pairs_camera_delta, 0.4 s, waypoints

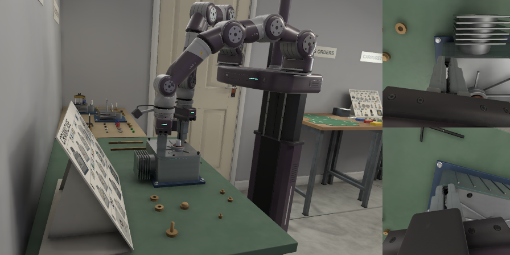R -37 36 1200, -8 97 23, 71 22 -67, 8. L -100 83 986, -8 97 23, -16 -24 96, 9. Base. Camera 426, 8 -97 -23

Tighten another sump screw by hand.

R: position x=+0 y=+1 z=-1 rotation rx=-2.1 ry=+28.3 rz=+6.8 grip=-8 | L: position x=+0 y=+0 z=+1 rotation rx=-2.3 ry=+28.0 rz=+6.6 grip=-8 | base forward=+0 left=+0 turn_left=+0.0
